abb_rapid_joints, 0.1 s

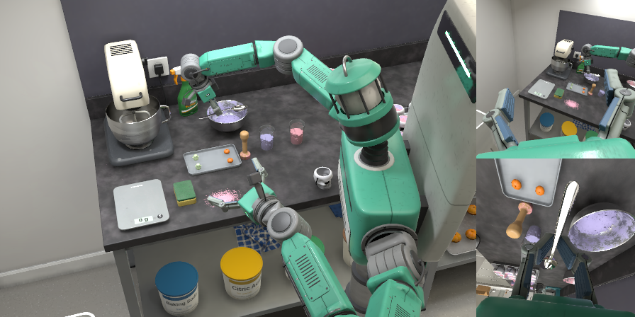R joints 117 53 51 66 107 104 -12, 507 -580 167, -37 -12 -92, 32 -95 0, 8. L joints 146 70 67 141 66 18 79, 399 148 464, 59 -80 -7, -73 -58 36, 116. Torso joints 362. Base. Camera 303 1133 1322, 6 -78 -63, -100 -5 -4
T_ROB_R: MoveAbsJ [117.3,52.6,50.8,66.0,107.0,103.7,-12.5], vmax, fine, tool0;
T_ROB_R: g_MoveTo 8.2;
T_ROB_L: MoveAbsJ [145.9,69.7,67.0,140.5,65.8,17.8,79.3], vmax, fine, tool0;
T_ROB_L: g_MoveTo 116.0;
Set_torso [362.3];
Set_base [0.0,0.0,0.0];

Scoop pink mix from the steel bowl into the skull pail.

T_ROB_R: MoveAbsJ [117.5,52.8,50.8,66.2,106.9,103.7,-12.4], vmax, fine, tool0;
T_ROB_R: g_MoveTo 0.2;
T_ROB_L: MoveAbsJ [146.0,69.7,67.2,140.7,65.6,18.0,79.6], vmax, fine, tool0;
Set_base [-30.7,-9.9,1.0];
